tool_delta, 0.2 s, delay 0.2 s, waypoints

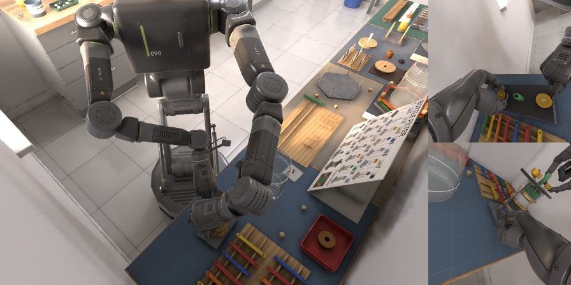R -25 883 427, 5 98 -19, 23 -20 -95, 0, tips 32 78 95, 29 110 121, 6 40 64, -10 37 59, -22 37 54. L -32 722 275, -1 100 0, 100 1 -4, 18, tips 15 -30 124, 24 -64 125, 6 -63 125, -11 -43 56, -22 -42 51. Base. Camera 893, -1 79 61, 100 2 0

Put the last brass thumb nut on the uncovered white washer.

R499497504503500500500t500500500i500492503m500500501r500500500l500500501 L500501501499500406509t501505500i500496500m499496500r501501500l500500500 B501500500
